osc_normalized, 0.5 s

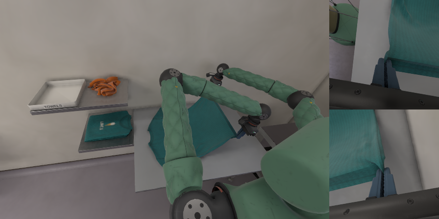R 959 -157 231, 0 25 -97, 100 1 0, 3. L 493 -177 231, 0 26 -97, 100 0 0, 3. Base. Camera -29 343 966, 73 -9 -67, -11 -99 2

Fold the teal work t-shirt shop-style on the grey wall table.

[-0.002, -0.111, -0.156, -0.013, -0.001, 0.003, 0.97, 0.002, -0.105, -0.154, -0.015, 0.008, -0.001, 0.96, 0.000, 0.000, 0.000]
